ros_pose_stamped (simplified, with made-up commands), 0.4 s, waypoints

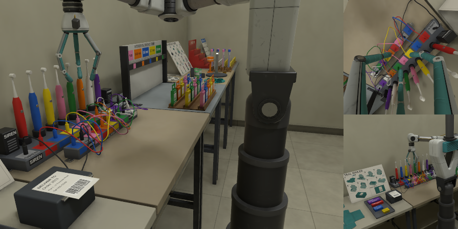R 595 -119 236, 1 0 -100, 99 14 1, 62, tips 0 -38 199, 32 18 200, -32 18 199. Base. Camera 45 644 391, 28 -91 -31, -96 -29 -1
pose: {position: {x: 0.5949, y: -0.1190, z: 0.2361}, orientation: {x: 0.655, y: 0.755, z: 0.003, w: 0.004}}
gripper: {position: 0.0615}
thumb: {thumb_x: 0.0000, thumb_y: -0.0380, thumb_z: 0.1995}
index: {index_x: 0.0318, index_y: 0.0185, index_z: 0.1997}
middle: {middle_x: -0.0317, middle_y: 0.0183, middle_z: 0.1995}
base: {forward: 0.0000, left: 0.0000, turn_left: 0.000}

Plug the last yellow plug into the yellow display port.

pose: {position: {x: 0.5121, y: -0.1258, z: 0.2816}, orientation: {x: 0.589, y: 0.808, z: 0.002, w: -0.002}}
gripper: {position: 0.0811}
thumb: {thumb_x: 0.0000, thumb_y: -0.0466, thumb_z: 0.1995}
index: {index_x: 0.0409, index_y: 0.0236, index_z: 0.1997}
middle: {middle_x: -0.0402, middle_y: 0.0237, middle_z: 0.1995}
